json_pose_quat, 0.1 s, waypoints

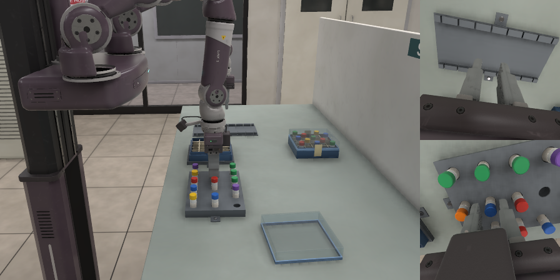R 344 -98 54, 0 0 -100, -1 -100 0, 29. L 387 396 106, -1 0 -100, 100 -1 -1, 26. Base. Camera 330 -1056 510, 0 94 -35, 100 -1 -1
{"right": {"position": [0.344, -0.098, 0.054], "rotation": [0.001, -1.000, 0.003, -0.001], "gripper": 0.029}, "left": {"position": [0.387, 0.396, 0.106], "rotation": [0.000, -0.711, -0.703, 0.004], "gripper": 0.026}, "base": [0.000, 0.000, 0.000]}

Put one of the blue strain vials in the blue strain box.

{"right": {"rotation": [-0.001, -1.000, 0.000, 0.000], "gripper": 0.000}, "left": {"position": [0.387, 0.395, 0.106], "rotation": [0.000, -0.708, -0.706, 0.004]}}
